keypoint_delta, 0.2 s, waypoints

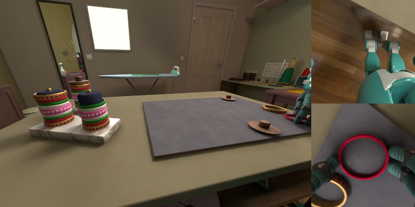R 507 166 327, -1 100 2, -67 1 -74, 62, tips 0 -40 146, 12 40 146, -12 39 147. L -274 -112 -8, 0 100 0, 83 0 56, 126, tips 0 75 145, 12 -74 147, -12 -74 147. Base. Head -34 20. Camera 192, 0 34 94, 100 0 0

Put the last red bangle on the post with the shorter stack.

R500499500497499497503499503t500501500i500498500m500499500 L499500502501501496501500497 B500500500 E501500
